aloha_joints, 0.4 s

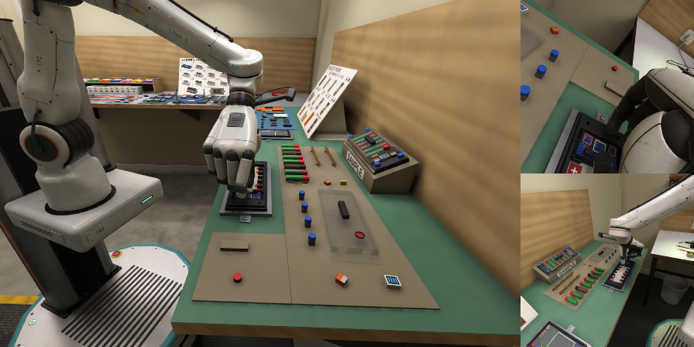R joints -25 11 109 -65 86 94, 550 76 852, 3 -2 -100, 23 -97 3, 15, tips 24 40 156, 24 91 157, 9 61 98, -14 58 86, -31 57 78. Torso joints 347. Base. Camera 749 -343 1143, -32 83 -46, 93 37 1
[-0.436, 0.188, 1.909, -1.135, 1.503, 1.634, 0.11, 0.024, 0.040, 0.156, 0.024, 0.091, 0.157, 0.009, 0.061, 0.098, -0.014, 0.058, 0.086, -0.031, 0.057, 0.078, 0.347, 0.000, 0.000, 0.000]

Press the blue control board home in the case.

[-0.436, 0.189, 1.908, -1.135, 1.504, 1.634, 0.05, 0.024, 0.046, 0.154, 0.025, 0.085, 0.156, 0.008, 0.062, 0.105, -0.014, 0.057, 0.094, -0.030, 0.055, 0.085, 0.347, 0.000, 0.000, 0.000]
